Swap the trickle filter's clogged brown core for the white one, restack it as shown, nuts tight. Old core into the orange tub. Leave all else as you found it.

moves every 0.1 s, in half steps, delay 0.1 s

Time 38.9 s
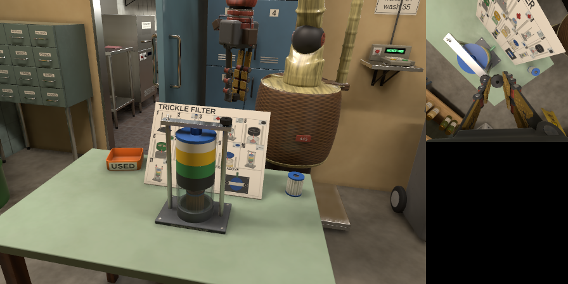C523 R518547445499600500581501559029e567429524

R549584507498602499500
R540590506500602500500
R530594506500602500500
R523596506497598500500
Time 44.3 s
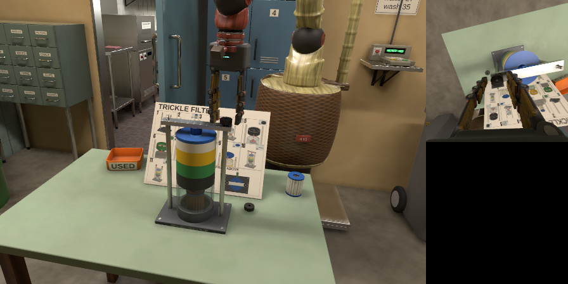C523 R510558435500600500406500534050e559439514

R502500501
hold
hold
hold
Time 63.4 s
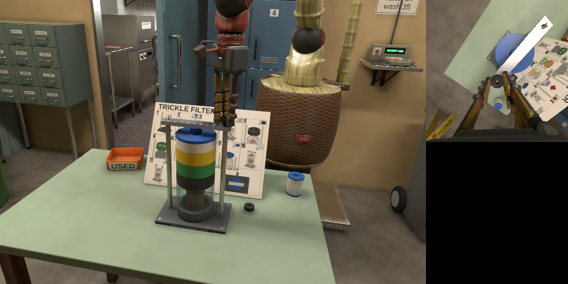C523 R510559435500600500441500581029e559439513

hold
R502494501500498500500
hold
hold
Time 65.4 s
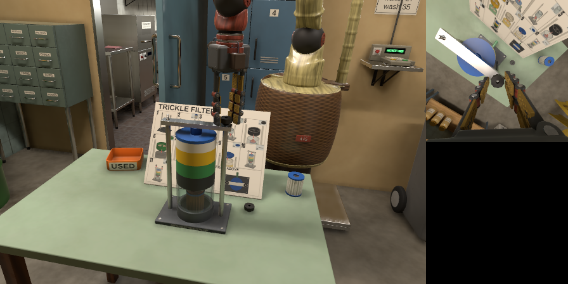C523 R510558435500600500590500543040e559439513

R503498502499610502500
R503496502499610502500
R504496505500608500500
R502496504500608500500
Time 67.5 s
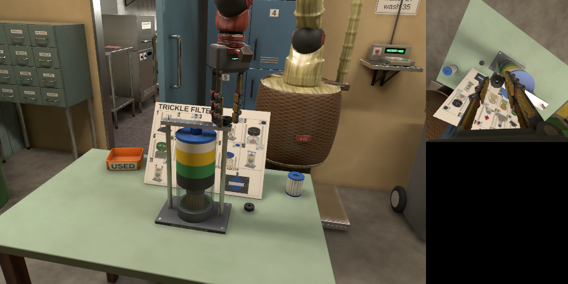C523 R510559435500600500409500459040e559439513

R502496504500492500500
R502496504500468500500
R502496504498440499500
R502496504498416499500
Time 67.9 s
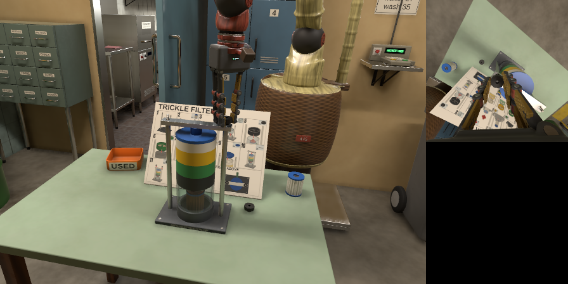C523 R510559435500600501414500449030e559439513

R502496504500400500500
R500496503500392500500
R500496503500390500500
R500496503500390500500
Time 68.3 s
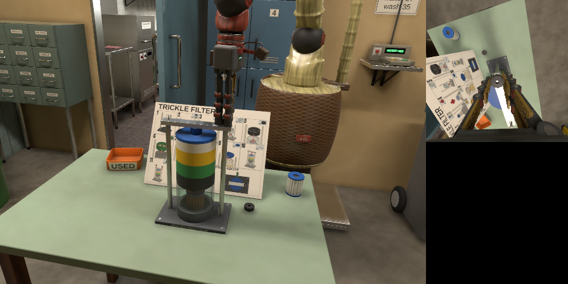C523 R510559435500600500469500405029e559438514

R500496503500390500500
R500496503500392500500
R502496501500392500500
R502496501500390500500
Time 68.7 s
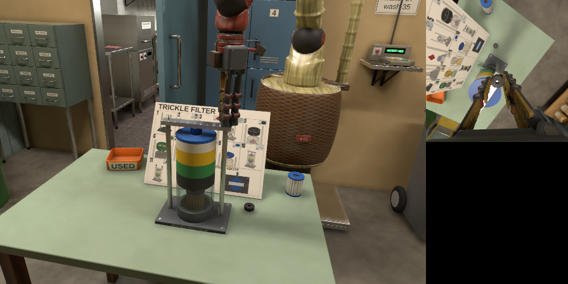C523 R510558435500600500549500413029e559438514

R502496501500390500500
R502496501500390500500
R502496501500392500500
R502496501500392500500
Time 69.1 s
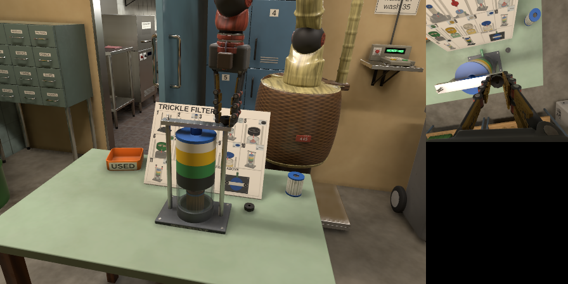C523 R510558435500600500597500477029e559439514

R502496501500390500500
R502496501500390500500
R502496501502390501500
R502496501502392501500
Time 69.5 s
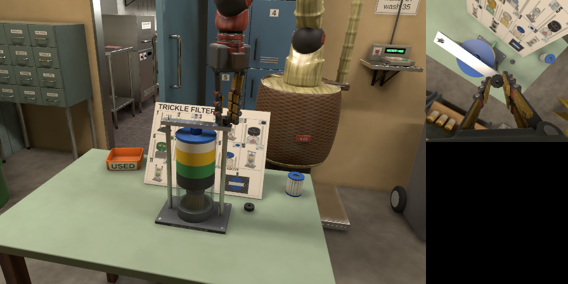C523 R510558435500600499583501556029e559439514

R502496501501392498500
R502496501501390498500
R503496502502390501500
R503496502502390501500
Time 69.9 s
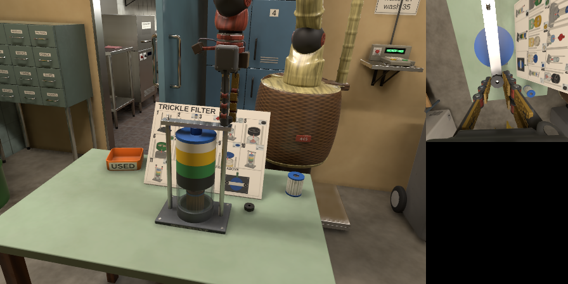C523 R510558435500600500515500599029e559439513

R503496502502394501500
R503496502500406500500
R503496502500426500500
R503496502500458500500
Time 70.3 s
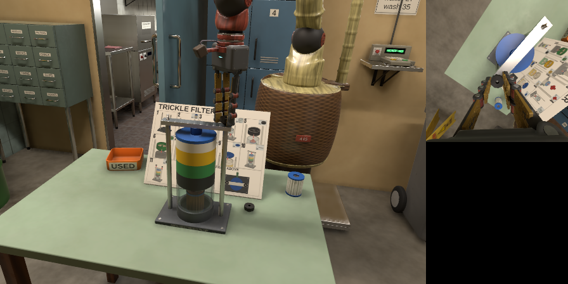C523 R510558435500600500441500581029e559439513

R503496502500486500500
hold
hold
R502496501500498500511
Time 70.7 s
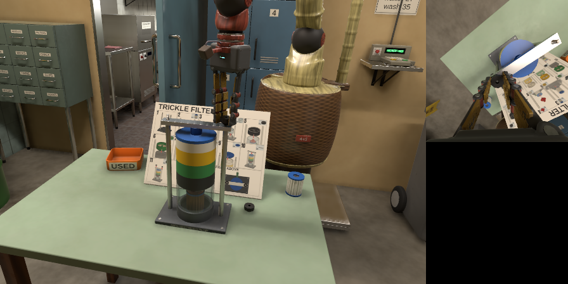C523 R510558435500600500427500568029e559439513

hold
hold
R503496502500504503500
R503498502502528501500
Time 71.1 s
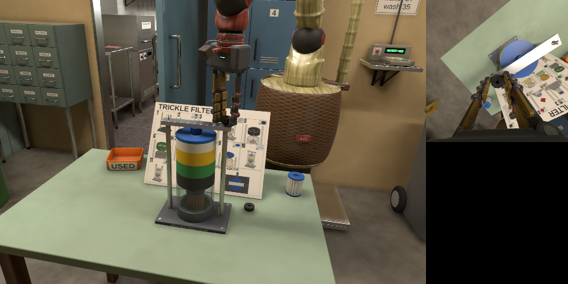C523 R510558435500600500427500568038e559439513

R503496502500558500500
R500496503499586502500
R500496503499602502500
R502496504500608500500
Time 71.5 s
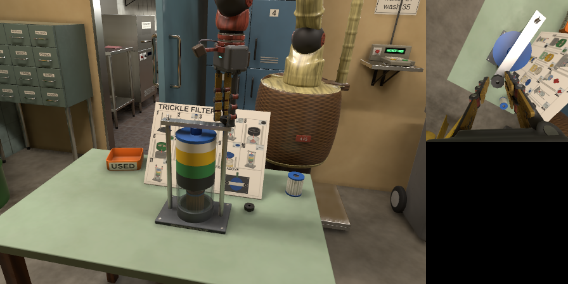C523 R510558435500600500468500595040e559439513

R500496503500610500500
R502496501499610502500
R502496501499610502500
R502496504500610500500
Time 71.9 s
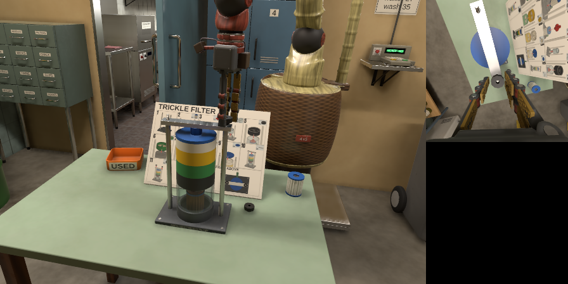C523 R510558435500600500548500587040e559439513

R502496504500610500500
R502496504500610500500
R502496504500608500500
R502496504499608502500
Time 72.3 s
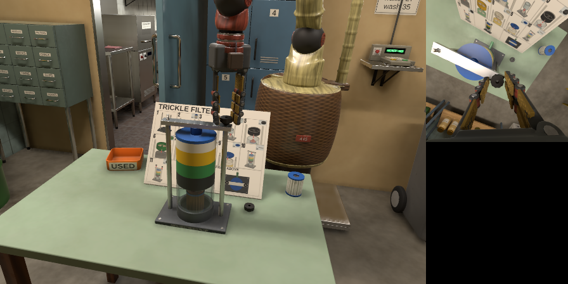C523 R510558435500600500597500523040e559439513

R502496504499610502500
R503496502500610500500
R502496501500610500500
R502498501500610500500
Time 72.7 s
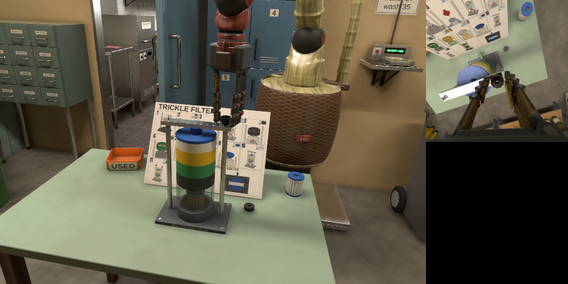C523 R510558435500600500583500444040e559439514

R502498504500610500500
R504496505499610502500
R505494503499610502500
R503494502500610500500
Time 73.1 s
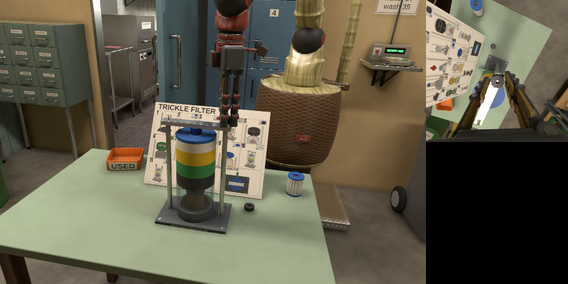C523 R510558435500600500514500401040e559439514

R502496501500610500500
R502498501499610502500
R504498501499606502500
R506496502500592500500
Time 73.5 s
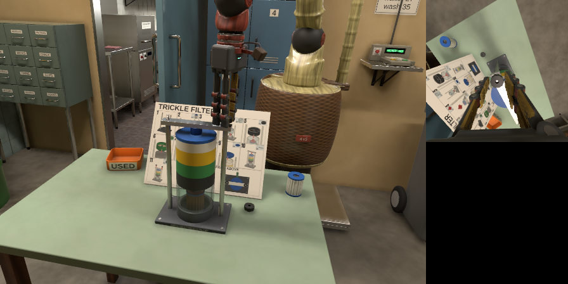C523 R510558435500600500436500423040e559439514

R503494502500574500500
R500496503499542502500
R502496504499514502500
R503496502500502500500
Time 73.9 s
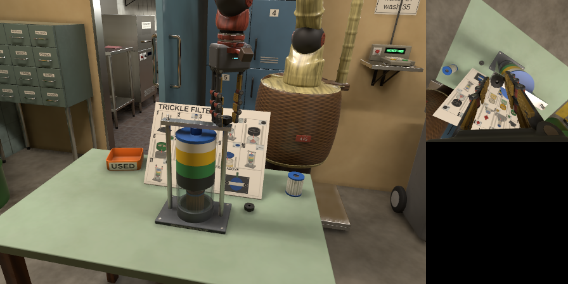C523 R510558435499600500409500459040e559439514

hold
hold
R503498502500498500480
hold
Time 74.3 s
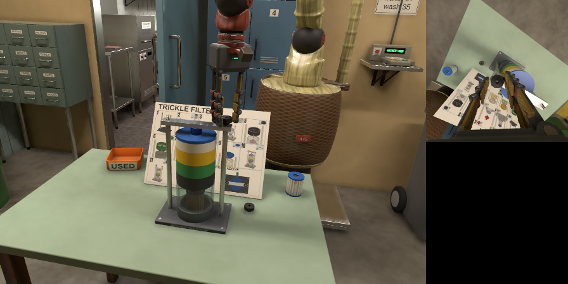C523 R510558435500600500409500459040e559439514

R502496504500498500500
R500496503500492500500
R500496503500468500500
R503498502500440500500
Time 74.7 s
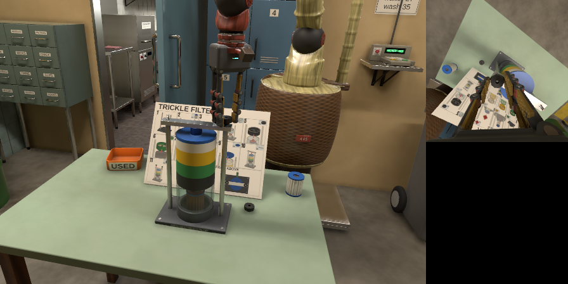C523 R510558435500600500412500453034e559439514

R503498502500416500500
R502498504500400500500
R502498504498392499500
R502498504500390500500
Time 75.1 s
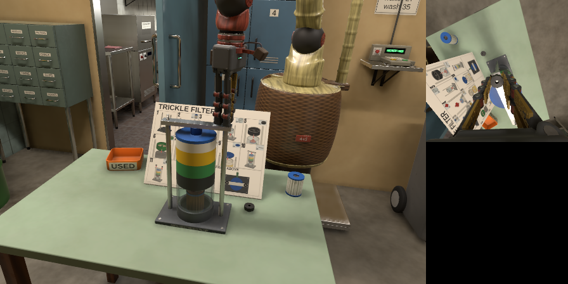C523 R510558435499600500459500409029e559439514

R502498504500390500500
R502498504501392498500
R502498504501392498500
R502498504501390498500
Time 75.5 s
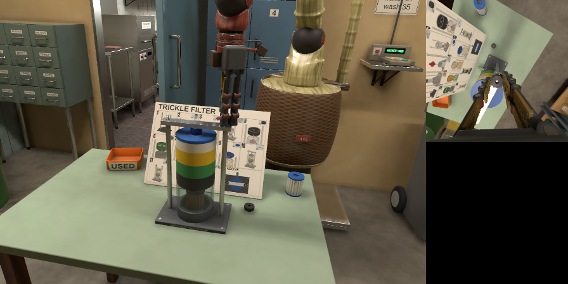C523 R510558435500600500539500408028e559439514

R500498503501390498500
R500496503501392498500
R500496503501392498500
R500496503502390501500
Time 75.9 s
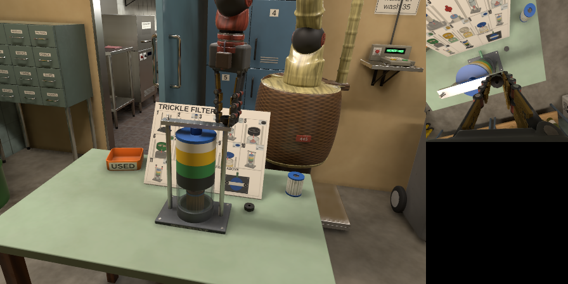C523 R510558435500600499594500467028e559439514

R500496503502390501500
R500496503503390500500
R502498501502390501500
R502498501502390501500
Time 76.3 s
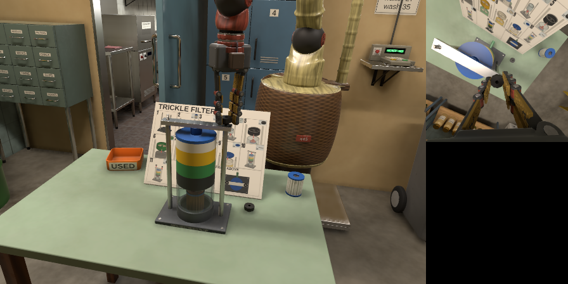C523 R510558435500600499588500547028e559439514

R500498500502392501500
R502498501502392501500
R502498501502390501500
R502498501500390500500
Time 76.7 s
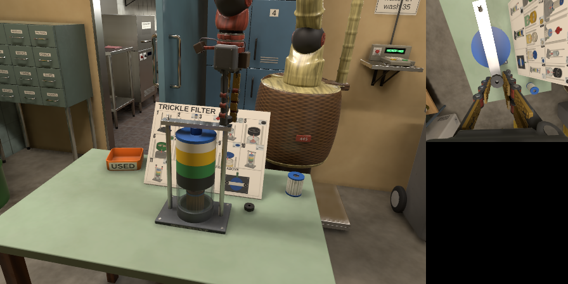C523 R510558435500600500525500597028e559439514

R502498501500390500500
R502498501500394500500
R503498502500408500500
R503496502500426500500
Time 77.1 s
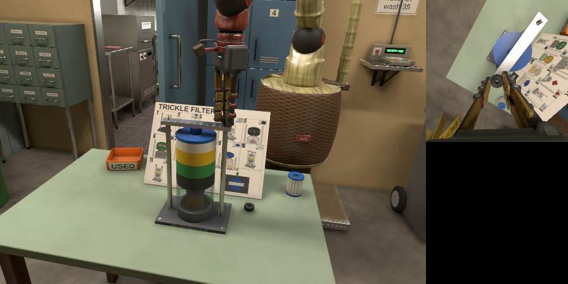C523 R510558435500600500448500585028e559439513

R504492501499458502500
R504488501499486502500
Re494498491
R502492501
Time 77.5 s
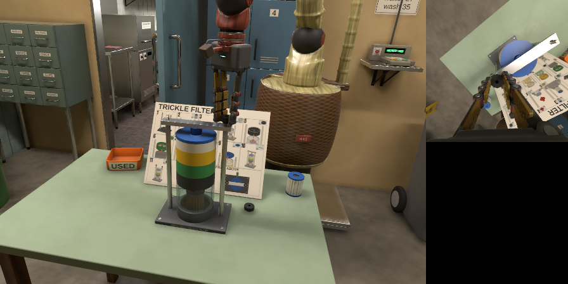C523 R510557435499600500427499568028e560438514

hold
hold
R502482501
R506468502
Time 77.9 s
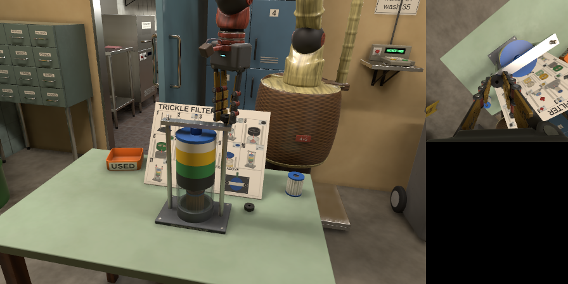C523 R510557435499600500427499568028e559438514

R521462505500506500500
R544466511500514500500
R572478516500534500500
R593494521500554500500
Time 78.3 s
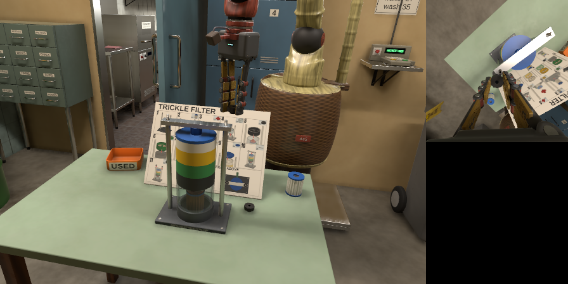C523 R517550436499600500433500574028e563434517

R600512524500572500500
R597526522500584497500
R590544522500590497500
R581558521501592498500
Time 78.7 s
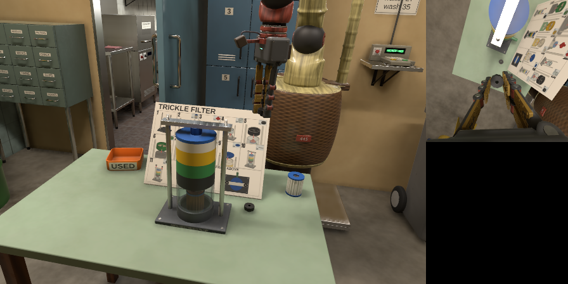C523 R538555440499600500484500599028e573429521

R572568516500592500500
R563578515498590499500
R553586515498590499500
R544590514498592499500
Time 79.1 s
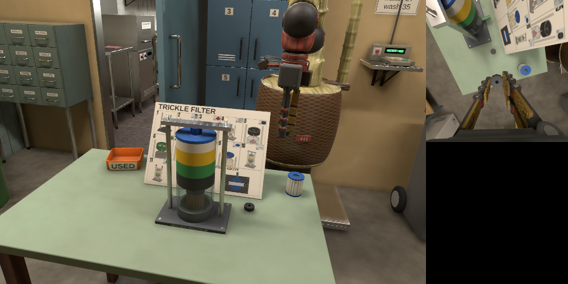C523 R553571443499600500550500587028e578432518

R535594510498592499500
R527596510500592500500
R521598508500592500500e494554442
R517598507497592500500e494560439
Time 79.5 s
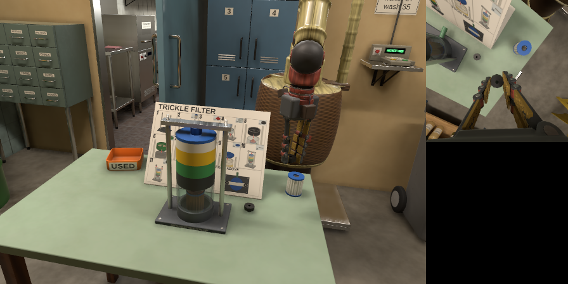C523 R560593445500600501594500534028e578441509

R514598505497592500500e490566444
R511600505497588500500e490572444
R508600506497578500500
R505596503497562500500
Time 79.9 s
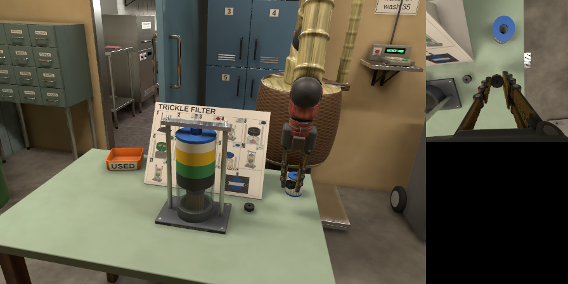C523 R563616446500600501595500468028e576454497

R500582503499540502500
R500562503500522500500
R500538503498510499500
R499522502
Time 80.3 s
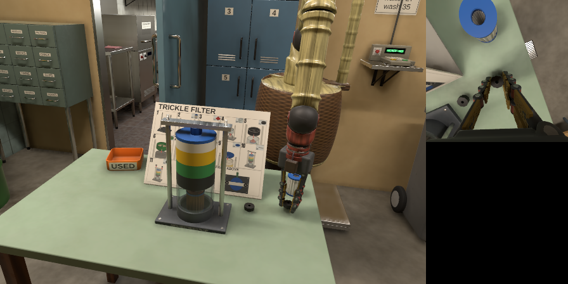C523 R563633446500600501583501444028e575468489

R499512502
R499508502
hold
hold
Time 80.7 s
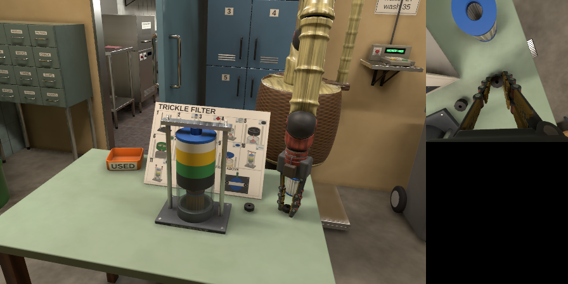C523 R563636446500600500583500444028e574471487

R502500501500500500522
R502498501
hold
hold
hold
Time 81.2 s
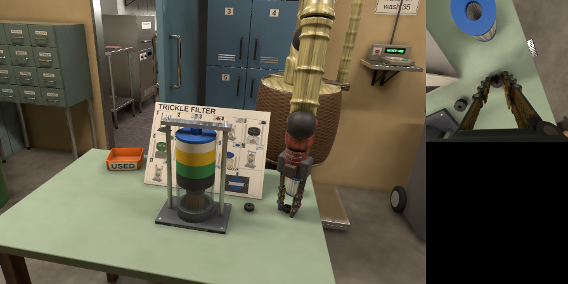C523 R563636446500600500582500443033e574471487

R500496503
R500492503
R499482502
R499458502
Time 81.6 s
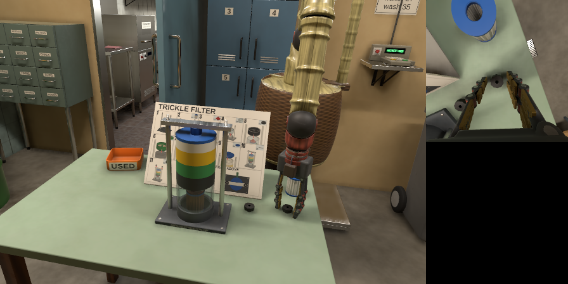C523 R563635446500600500583500443050e574471487

R499434502500502500500
R497412500500508500500
R497398500500514500500
R494392498500520500500
